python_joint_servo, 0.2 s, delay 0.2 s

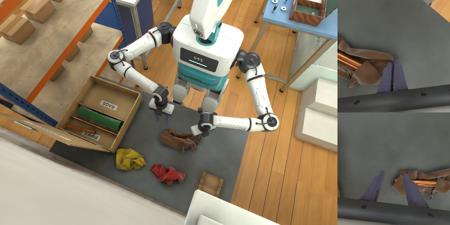R joints 91 30 -92 111 -98 83 -103, 434 -74 886, 15 5 -99, -7 100 4, 50. L joints 67 42 -75 113 -106 95 -65, 405 161 828, 0 0 -100, -72 69 0, 4. Torso joints 327. Base. Camera 798 172 1983, -36 -20 -91, -44 90 -2
right.servo_j([1.580, 0.529, -1.614, 1.935, -1.712, 1.454, -1.794])
right.gripper.move(0.050)
left.servo_j([1.176, 0.727, -1.316, 1.974, -1.846, 1.666, -1.137])
left.gripper.move(0.004)
torso.move(0.327)
base.move(0.000, 0.000, 0.000)

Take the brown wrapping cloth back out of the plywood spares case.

right.servo_j([1.553, 0.400, -1.662, 1.890, -1.795, 1.460, -1.701])
left.servo_j([1.185, 0.729, -1.325, 1.978, -1.839, 1.662, -1.261])
left.gripper.move(0.005)
